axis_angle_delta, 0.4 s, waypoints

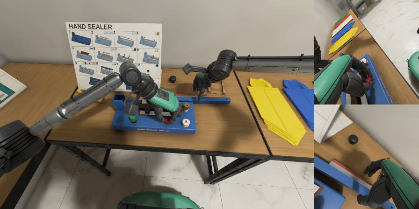R 573 -141 50, -14 -1 -99, 99 5 -14, 55, tips 15 12 124, 24 82 125, 7 82 125, -10 40 66, -22 40 59. L 409 -3 74, -2 -1 -100, 0 100 -1, 7, tips 15 -35 124, 24 -55 126, 6 -58 125, -10 -43 56, -22 -42 51. Base. Head 4 43. Camera 152 7 494, 61 6 -79, 8 -100 -1

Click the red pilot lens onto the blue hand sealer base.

right position: 0.0 0.0 0.0; gripper: 5.6; thumb: 0.0 0.0 0.0; index: 0.0 0.0 0.0; middle: 0.0 0.0 0.0; ring: 0.0 0.0 0.0; little: 0.0 0.0 0.0
left position: 0.0 0.3 0.0; rotation: -0.77 0.63 0.01 3.5; gripper: 0.0; thumb: 0.1 -1.3 -0.4; index: -0.2 0.8 -0.3; middle: 0.0 0.5 -0.2; ring: 0.0 0.0 0.0; little: 0.1 0.1 0.0
base: 0.0 0.0 0.0
head: 0.0 -0.3
